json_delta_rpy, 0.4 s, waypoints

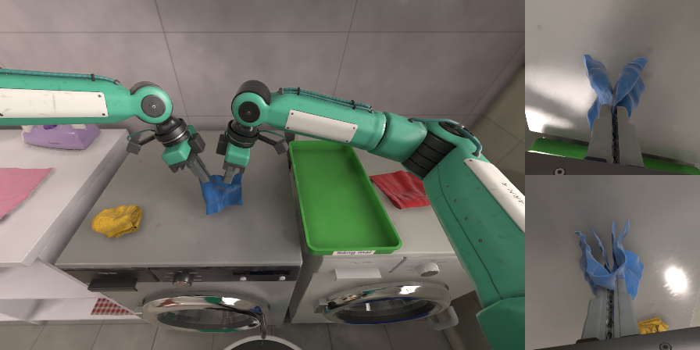R 517 89 120, -4 32 -94, -100 -1 4, 4. L 519 150 122, -4 -33 -94, 100 2 -5, 3. Base. Head 0 45. Camera 137 1 511, 71 0 -71, 0 -100 0

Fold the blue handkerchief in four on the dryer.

{"right": {"position": {"x": -96.4, "y": -13.2, "z": -4.1}, "rotation": {"roll": 0.0, "pitch": 7.0, "yaw": -0.1}, "grip": 0.05}, "left": {"position": {"x": -95.8, "y": -12.1, "z": -3.3}, "rotation": {"roll": 0.1, "pitch": 7.1, "yaw": -0.5}, "grip": 0.01}}
